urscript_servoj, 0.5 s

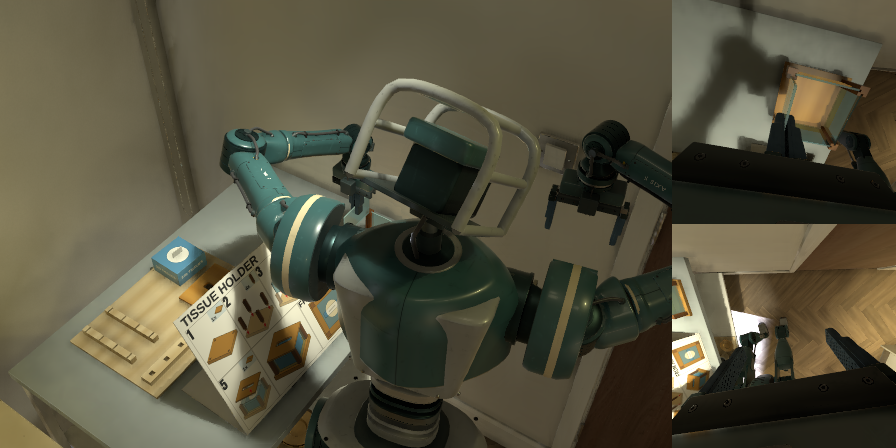R joints 113 56 -92 121 -70 97 -113, 361 -209 1132, 0 0 -100, 0 -100 0, 110. L joints 86 51 -106 86 89 -71 22, 502 310 894, 0 0 -100, -23 -97 0, 2. Torso joints 446. Base. Camera -733 -196 2117, 66 30 -69, 39 -92 -3
servoj([1.9737, 0.9724, -1.6124, 2.1194, -1.2235, 1.6991, -1.9764]) # right
rq_move(0) # right
servoj([1.5011, 0.8909, -1.8494, 1.4974, 1.5503, -1.2335, 0.3812]) # left
rq_move(251) # left
set_torso([0.446])
set_base([0.000, 0.000, 0.0000])

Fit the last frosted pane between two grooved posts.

servoj([1.4077, 0.8555, -1.8561, 1.4346, 1.5148, -1.1505, 0.3713]) # left
rq_move(255) # left
set_base([0.000, 0.000, 0.0003])
